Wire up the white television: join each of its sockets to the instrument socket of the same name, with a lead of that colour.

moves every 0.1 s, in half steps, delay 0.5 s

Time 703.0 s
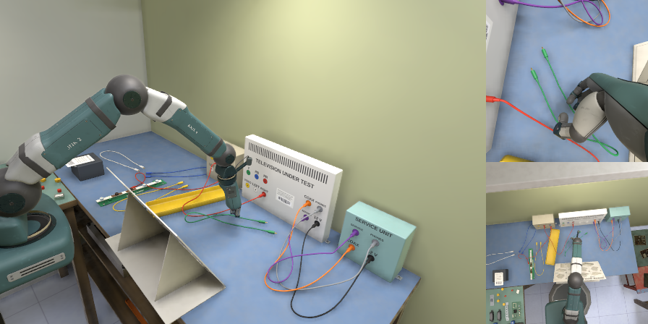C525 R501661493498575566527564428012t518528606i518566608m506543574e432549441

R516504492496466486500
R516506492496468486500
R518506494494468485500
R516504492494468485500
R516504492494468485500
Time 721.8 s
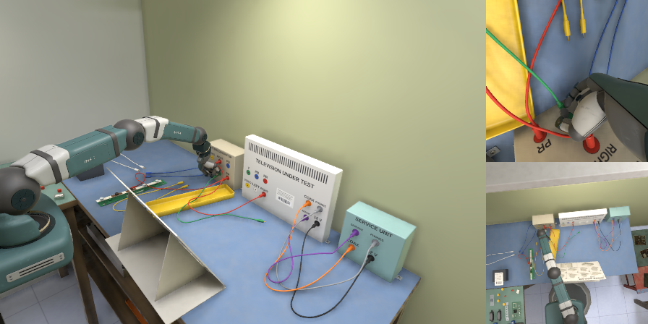C525 R480669565574567508440560553000t520536606i520556609m506545562e416590477

hold
R501498506t498516491i503488492
R499498504i503487492
hold
Rt496517490i503487491
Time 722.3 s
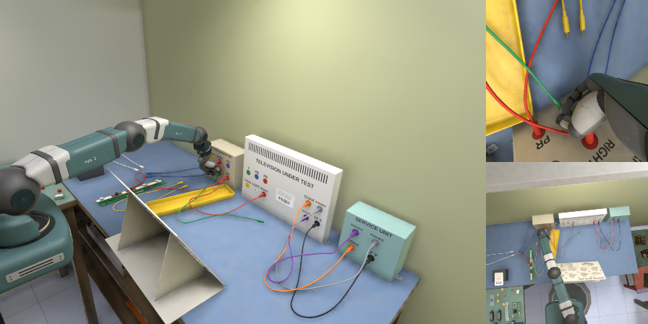C525 R481668567574566509441560554000t522540605i520550605m506545562e417593477

R498508499
hold
hold
Rt492516492
R504510495
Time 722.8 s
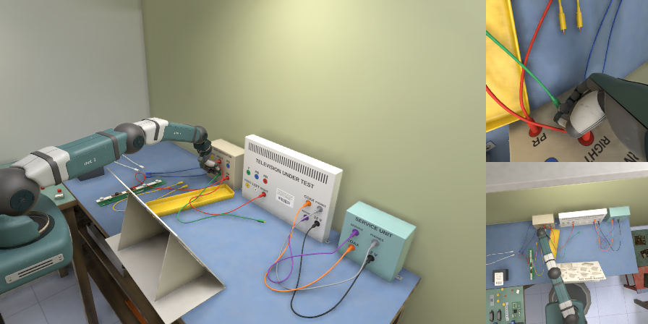C525 R481667568575566510441559556000t526540605i520548606m506545562e416593477

hold
R503502505498500499500 B500500500
R511496489i503488491
R520492478t493513492i503487489
Ri503486489
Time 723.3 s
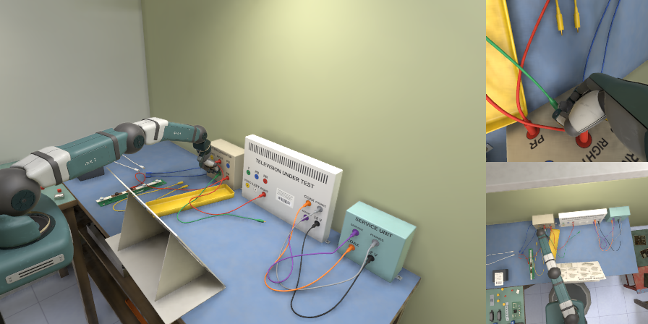C525 R480667569574566510441558556000t529542603i520546605m506545562e415593478

R510500490496502502500t494513492
Rt493512492i503485488
R497492500
R493492505i504485488
hold
